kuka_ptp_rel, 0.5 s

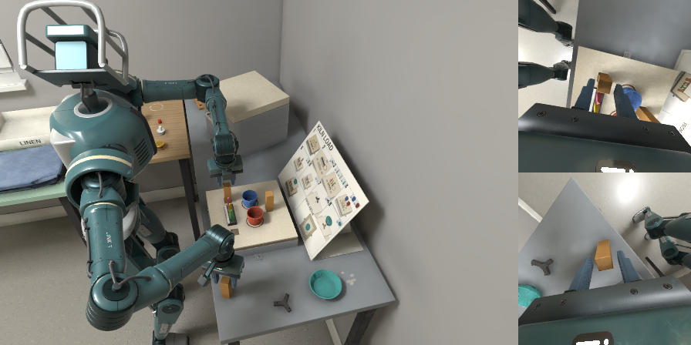R joints 86 86 -110 126 -105 71 -20, 313 -365 83, 1 0 -100, -88 48 -1, 45. L joints 87 4 -95 95 87 -98 2, 374 -26 156, 0 22 -98, 100 1 0, 36. Torso joints 477. Base. Camera 289 -915 1038, 16 71 -69, 97 -22 0

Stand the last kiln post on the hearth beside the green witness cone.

R: PTP_REL {A1 4.02, A2 -0.98, A3 -7.00, A4 -1.28, A5 -1.09, A6 -3.25, A7 0.29}
R: GRIP(0.1)
L: PTP_REL {A1 9.83, A2 17.25, A3 0.97, A4 17.43, A5 7.61, A6 -1.20, A7 0.12}
SET_torso({t1 -1.0})
